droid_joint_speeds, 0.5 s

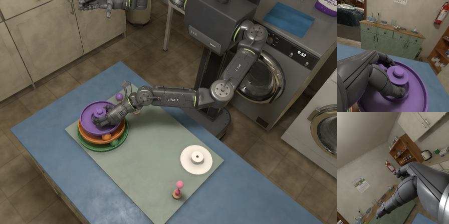R joints 125 52 -104 123 18 -81 171, 579 -190 470, 92 40 0, 39 -90 21, 81, tips 13 -10 103, 18 89 104, 3 90 105, -11 90 102, -24 88 86. L joints 75 15 -78 65 38 -36 107, 726 -41 131, 29 -75 -59, -93 -36 0, 55, tips 13 -5 105, 20 -73 106, 5 -73 105, -8 -34 54, -18 -32 50. Torso joints 666. Base. Camera 1065 539 1076, -47 -34 -81, -68 73 8

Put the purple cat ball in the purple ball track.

[0.00, 0.00, 0.00, 0.00, 0.01, 0.00, 0.00, 0.00, 0.000, 0.000, 0.000, 0.000, 0.000, 0.000, 0.000, 0.000, 0.000, 0.000, 0.000, 0.000, 0.000, 0.000, 0.000, 0.07, 0.36, -0.01, 0.52, 0.09, -0.13, 0.04, 0.17, 0.001, 0.011, 0.000, 0.000, -0.011, 0.000, 0.000, -0.012, 0.000, 0.000, 0.000, 0.000, 0.000, 0.000, 0.000, -0.002, 0.000, 0.000, 0.000]
